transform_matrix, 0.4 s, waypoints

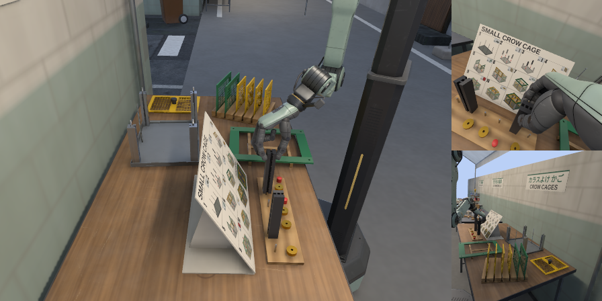R 125 452 175, -14 26 -96, 87 49 0, 23, tips 19 36 148, 31 78 150, 8 78 150, -13 49 76. Base. Camera -148 1260 737, 40 -74 -55, -87 -49 3
matrix: -0.473 0.869 -0.142 0.125 0.830 0.494 0.258 0.452 0.294 0.004 -0.956 0.175; gripper: 0.023; thumb: 0.019 0.036 0.148; index: 0.031 0.078 0.150; middle: 0.008 0.078 0.150; ring: -0.013 0.049 0.076
base: 0.000 0.000 0.000

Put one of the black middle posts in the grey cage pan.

matrix: -0.473 0.869 -0.142 0.149 0.830 0.494 0.258 0.443 0.294 0.004 -0.956 0.240; gripper: 0.008; thumb: 0.021 0.053 0.143; index: 0.030 0.069 0.148; middle: 0.007 0.069 0.147; ring: -0.013 0.050 0.071
